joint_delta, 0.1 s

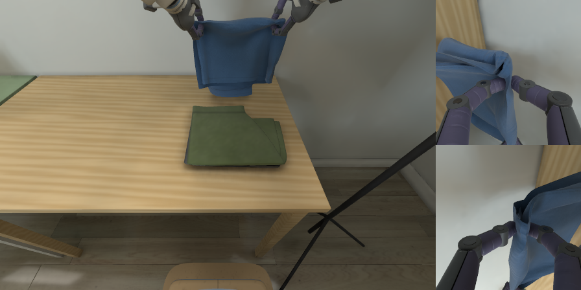R joints 123 18 -106 61 -45 -1 -49, 705 -158 1100, 82 26 -51, -53 0 -85, 4, tips 0 4 143, 0 25 145. L joints 127 0 -118 56 -40 1 -31, 696 48 1087, 82 -25 -51, 53 0 85, 0, tips 0 8 144, 0 -8 142. Torso joints 372. Base. Head 0 49. Camera 116 -1 1238, 66 0 -76, 0 -100 0

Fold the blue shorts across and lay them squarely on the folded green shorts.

R494511501520503489504496t500526481i500458478 L496508503524501482507499t500472482i500534477 B500500500
